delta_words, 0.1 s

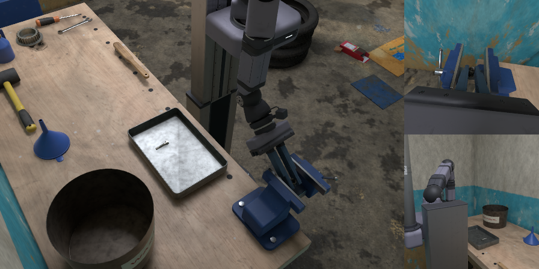R 279 859 553, 48 59 -65, -81 0 -59, 17. Camera 956, 2 76 64, 100 -3 0

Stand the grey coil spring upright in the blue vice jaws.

R right 3 down 8 near 5 tipaway 0 close 17
